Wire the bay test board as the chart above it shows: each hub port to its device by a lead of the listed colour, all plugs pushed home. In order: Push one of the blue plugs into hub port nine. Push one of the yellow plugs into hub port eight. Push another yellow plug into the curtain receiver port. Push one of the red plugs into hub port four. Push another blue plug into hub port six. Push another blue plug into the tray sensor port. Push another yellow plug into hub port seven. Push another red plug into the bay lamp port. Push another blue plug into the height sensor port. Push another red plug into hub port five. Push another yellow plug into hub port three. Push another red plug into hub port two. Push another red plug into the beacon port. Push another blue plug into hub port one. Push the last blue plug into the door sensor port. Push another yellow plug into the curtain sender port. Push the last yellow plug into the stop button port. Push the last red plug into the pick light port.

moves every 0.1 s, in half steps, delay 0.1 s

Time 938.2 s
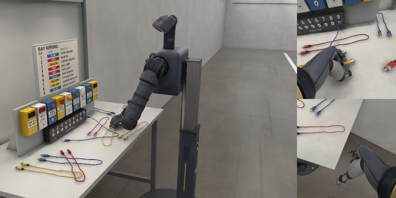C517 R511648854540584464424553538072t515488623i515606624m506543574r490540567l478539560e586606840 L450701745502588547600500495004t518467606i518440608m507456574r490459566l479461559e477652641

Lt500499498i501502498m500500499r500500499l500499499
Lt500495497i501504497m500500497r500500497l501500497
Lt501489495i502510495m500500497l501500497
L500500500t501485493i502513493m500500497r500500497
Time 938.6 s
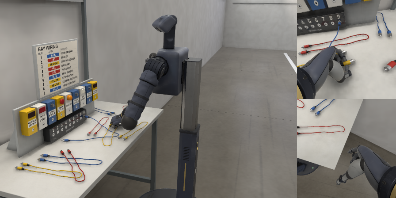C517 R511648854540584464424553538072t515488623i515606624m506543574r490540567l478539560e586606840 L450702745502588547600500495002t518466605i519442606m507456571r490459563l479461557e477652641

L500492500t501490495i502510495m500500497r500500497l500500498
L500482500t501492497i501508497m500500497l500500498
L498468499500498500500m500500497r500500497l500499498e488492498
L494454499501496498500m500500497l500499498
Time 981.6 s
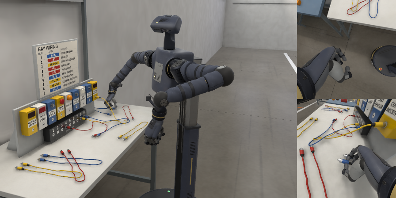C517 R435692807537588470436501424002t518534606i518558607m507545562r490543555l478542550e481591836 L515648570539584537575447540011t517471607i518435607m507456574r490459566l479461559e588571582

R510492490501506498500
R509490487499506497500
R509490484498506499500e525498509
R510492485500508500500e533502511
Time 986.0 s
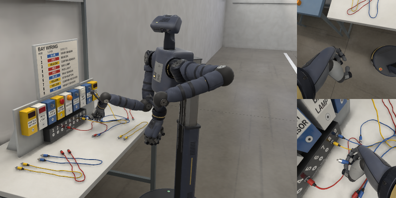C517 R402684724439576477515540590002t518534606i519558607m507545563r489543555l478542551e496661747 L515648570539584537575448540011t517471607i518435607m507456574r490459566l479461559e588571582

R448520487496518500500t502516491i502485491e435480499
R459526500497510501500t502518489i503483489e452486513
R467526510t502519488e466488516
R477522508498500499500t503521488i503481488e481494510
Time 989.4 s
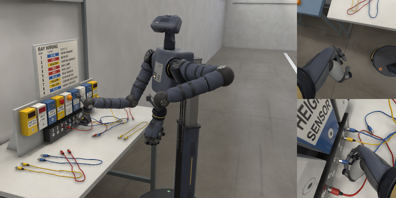C517 R383691723436576487532542585002t517534606i519558608m507545563r490543556l478542551e474653745 L515648570539584537575448540011t517471607i518435607m507456574r490459566l479461559e588571582

R483492507
R480494507
R477496508
R480496507
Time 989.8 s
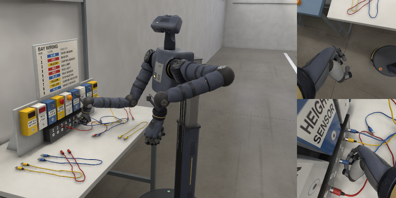C517 R381690724436576487533542585002t517535606i518558608m507545563r490543556l478542551e473653745 L515648570539584537575448540011t517471607i518435607m507456574r490459566l479461559e588571582

hold
R483498507
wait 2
R485498506t504518490i504482489m500500501
R488498505t503509495i502491494m500499505r500500503l501498503
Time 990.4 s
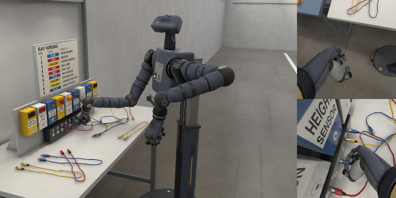C517 R381690724436576487533542585002t516535606i518558608m506545563r490543556l478542551e472653745 L515648570539584537575448540011t517471607i518435607m507456574r490459566l479461559e588571582

R494500503t502499501i500502499m500498508r501496506l501498506
R499500502t501494502i499507500m500500506r501496507l501498507
R504500500t501493503i499507500m500500503r500499507
R508498498t500495500m500500502l500499503
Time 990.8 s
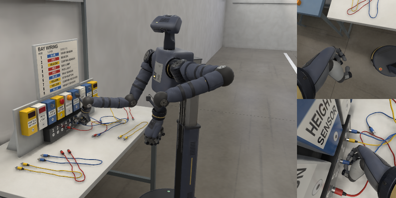C517 R381690724436575487533542585010t517530607i518564608m507544571r490539564l479539558e473653745 L515648570539584537575447540011t517471607i518435607m507456574r490459566l479461559e588571582

R514488496t500499499i500501500m500500504r500500504
R520478493r500500503 L503500499
R527466492500496500500r500500501
R533458498498490499500r500500499
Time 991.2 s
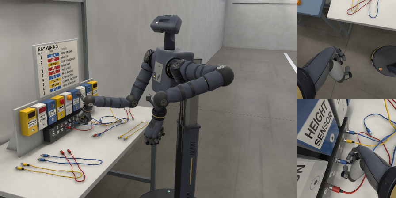C517 R384687723436576487532542585011t517528607i518566608m507544574r490540568l479539560e475654745 L515648570539584537575447540011t517471607i518435607m507456574r490459566l479461559e588571582

R536464513497478496500e525516541
R537474529497464494500 L499498502
R534486541497452494500e530516587
R533492548496444491500e527510606
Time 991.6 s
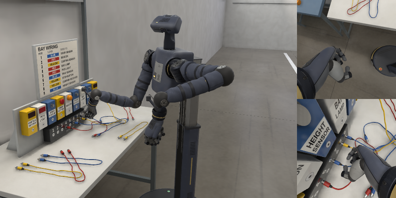C517 R393679727444577469511543590011t517528606i518566608m507544574r490540567l479539560e482658758 L515648570539584537575447540011t517471607i518435607m507456574r490459566l479461559e588571582

R532496549499440490500e523500608
R531496547502438492500e522492601
R531498544507438492500e521486596
R531498544508440493500e518478592
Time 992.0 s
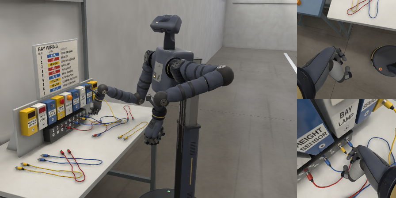C517 R400679735465580452477543587011t517528606i518566608m507544574r490540567l479539560e486658775 L515648570539584537575447540011t517471607i518435607m507456574r490459566l479461559e588571582

R530500541509440496500e519472590
R531500540513440498500e518468587
R532502538515442501500e519462583
R530504537514442503500
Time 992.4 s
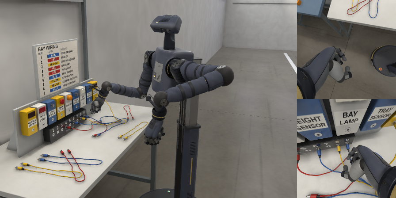C517 R408679744490586449441536572011t517528606i518566608m507544574r490540567l479539560e490652795 L515648570539584537575447540011t517471607i518435607m507456574r490459566l479461559e588571582

R529504534515442506500
R529504534515442510500
R530506532514442512500
R530506532513444514500
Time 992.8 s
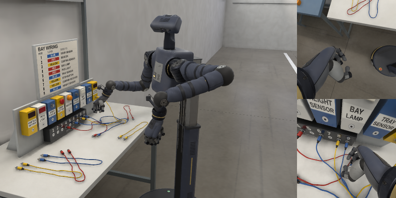C517 R415680752506591459413525543011t517528606i518566608m507544574r490540567l479539560e494642812 L515648570539584537575447540011t517471607i518435607m507456574r490459566l479461559e588570582

R531506531512444516500
R529506530510444519500
R528508529507446520500
R525510530506448519500
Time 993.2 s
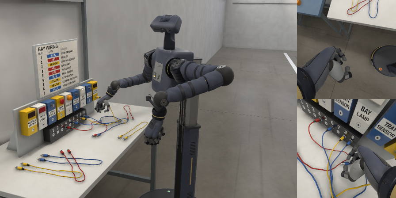C517 R422682759509595471401511505011t517528606i518566608m507544574r490540567l479539560e500628826 L515648570539584537575447540011t517471607i518435607m507456574r490459566l479461559e588570582

R508516527503456515500
R488522526500468512500
R469528524501482507500
R456530522
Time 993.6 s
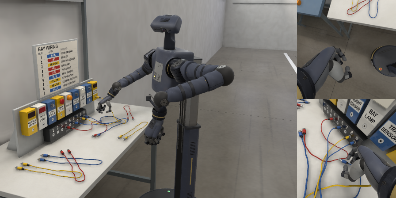C517 R422686765507597475403500475011t517528606i518566608m507544574r490540567l479539560e500614834 L515648570539584537575447540011t517471607i518435607m507456574r490459566l479461559e588570582

R462524516
R476516510e477498496
R488506505e487496500
Re497498501
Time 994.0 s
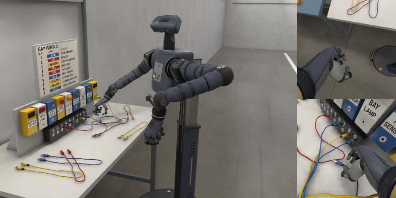C517 R415690768506597475403500474011t517528606i518566608m507544574r490540567l479539560e492612833 L515648570539584537575447540011t517471607i518435607m507456574r490459566l479461559e588571582

hold
hold
hold
R500510496500498500500
R503522490
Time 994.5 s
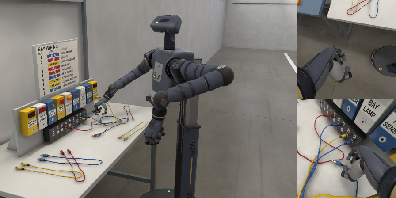C517 R415690768506597475403500474011t517528606i518566608m507544574r490540567l479539560e492612833 L515648570539584537575447540011t517471607i518435607m507456574r490459566l479461559e588571582

R503532486500498500500
R501538485500498500500
R502536488
R502530492
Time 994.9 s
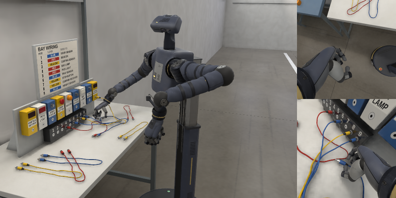C517 R415699765507597475404500473011t517528606i518566608m507544574r490540567l479539560e493620829 L515648570539584537575447540011t517471607i518435607m507456574r490459566l479461559e588571582

R502522496
R501514498
R502508501500498500500
hold
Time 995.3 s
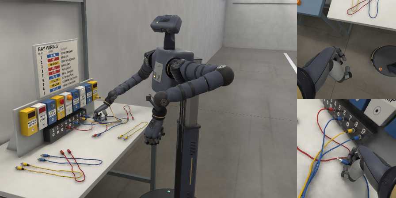C517 R415701764506597475404499473011t517528606i518565607m507544574r490540567l479539560e493622828 L515648570539584537575448540011t517471607i518435607m507456574r490459566l479461559e588570582

hold
Ri499500502
Rt500505500i500497502
Ri500496501
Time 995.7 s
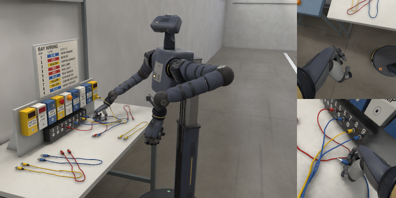C517 R415701764506597475404499472010t517529607i518564607m507544574r490540567l479539560e493622828 L515648570539584537575447540011t517471607i518435607m507456574r490459566l479461559e588571582

Ri500496501
Rt500502500i500501500
Rt500502500
hold
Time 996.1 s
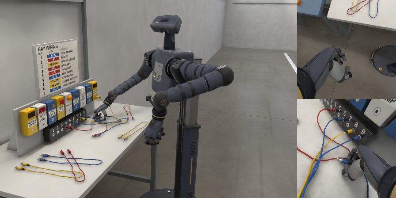C517 R415701764506597475404499472005t517534607i518563607m507544574r490540567l479539560e493622828 L515648570539584537575447540011t517471607i518435607m507456574r490459566l479461559e588571582

Rt500502500
Rt500502500
Rt500502500
Rt501498500
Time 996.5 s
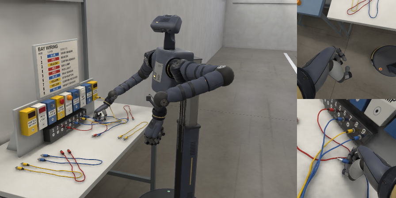C517 R415701764506597475404499472003t517536607i518564607m507544574r490540567l479539560e493622828 L515648570539584537575448540011t517471607i518435607m507456574r490459566l479461559e588571582

Rt501500498i500498500m500500499r500501498l500500499
Rt501506496i501493498m500500497r500500497l500501498
R502504501t501513492i502487494r500500497l501500497
R504498502t502517490i503483491m500500497r500500497l501501497
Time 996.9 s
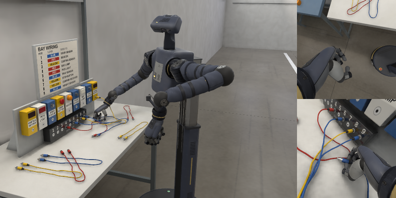C517 R415701764506597475404499472001t518537605i518562606m507544572r490540564l479539557e493622828 L515648570539584537575447540011t517471607i518435607m507456574r490459566l479461559e588571582

R504488500m500500497r500500497
R500470500t502517490m500500497r500500497l500500498
R500452500500502500500i500484491m500500497r500500497l500500498
R502440501501508498500m500500497r500500497l500501498
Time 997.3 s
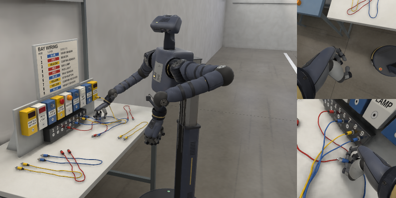C517 R415697764507597475404499472000t518538605i523561606m507544569r490540561l479540555e493620829 L515648570539584537575447540011t517471607i518435607m507456574r490459566l479461559e588571582

R502436501501514494500m500500497r500501497l500501498
R502438501500524491500
R503442504501534489500m500500497l500501498
R504444505500542487500r499501498
